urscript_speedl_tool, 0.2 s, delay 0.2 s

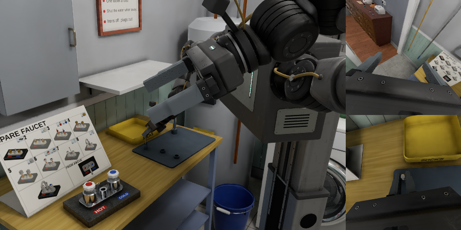R -116 664 1401, -58 75 32, 48 0 88, 13. L -23 151 445, -87 48 -9, -12 -4 99, 110. Base. Camera 758, 1 37 93, 100 -2 0

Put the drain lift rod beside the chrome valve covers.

speedl(in_tool([0.084, -0.005, -0.090, 0.01, 0.00, -0.02]), a=5) # right
rq_move(254) # right
speedl(in_tool([0.000, 0.000, 0.000, 0.00, 0.00, 0.00]), a=5) # left
rq_move(0) # left
set_base([0.000, 0.000, 0.00])
